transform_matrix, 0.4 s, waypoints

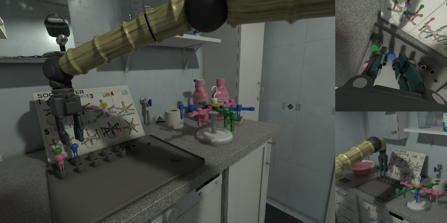R 961 100 111, 1 0 -100, 11 -99 0, 32. Base. Camera 326 224 307, 71 -66 -22, -69 -72 -5
matrix: 0.993 0.115 0.010 0.961 0.115 -0.993 -0.002 0.100 0.009 0.003 -1.000 0.111; gripper: 0.032
base: 0.000 0.000 0.000

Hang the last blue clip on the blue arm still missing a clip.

matrix: 0.993 0.115 0.010 0.961 0.115 -0.993 -0.002 0.099 0.009 0.003 -1.000 0.091
